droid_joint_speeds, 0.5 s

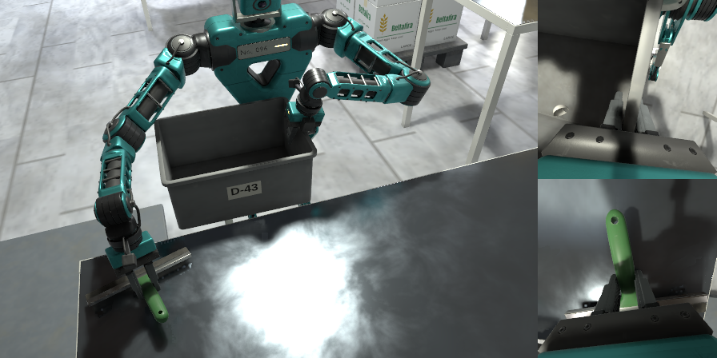R joints 64 43 -45 51 -117 80 -18, 620 -432 840, 30 8 -95, 29 -96 2, 28. L joints 70 29 -72 124 -85 93 -89, 275 28 893, -25 -22 -94, 1 97 -23, 20. Torso joints 128. Camera 1256 -281 1671, -72 17 -67, 27 96 -6

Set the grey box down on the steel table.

[0.18, -0.28, -0.10, -0.58, -0.06, 0.01, -0.28, 1.00, 0.01, 0.77, 0.33, 0.21, 0.45, 0.17, -0.47, 0.98, 0.001]
